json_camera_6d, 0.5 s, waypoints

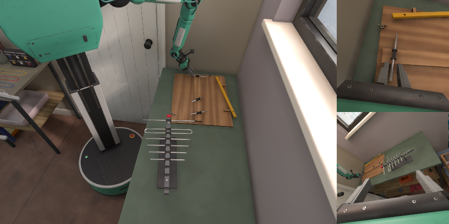R -477 16 561, 87 21 45, -8 95 -29, 110. L 175 -287 1382, 60 60 53, -18 74 -65, 20. Base. Camera 908, 1 -65 -76
{"right": {"position": [-0.477, 0.016, 0.561], "rotation": [0.488, -0.217, -0.845, -0.078, 0.954, -0.290], "gripper": 0.110}, "left": {"position": [0.175, -0.287, 1.382], "rotation": [0.781, -0.293, -0.551, -0.179, 0.741, -0.647], "gripper": 0.020}, "base": [0.000, 0.000, 0.000]}

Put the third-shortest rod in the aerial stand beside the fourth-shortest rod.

{"right": {"position": [-0.476, 0.015, 0.561], "rotation": [0.488, -0.218, -0.845, -0.078, 0.954, -0.291], "gripper": 0.110}, "left": {"position": [0.182, -0.274, 1.394], "rotation": [0.781, -0.293, -0.551, -0.178, 0.742, -0.647], "gripper": 0.020}, "base": [0.000, 0.000, 0.000]}
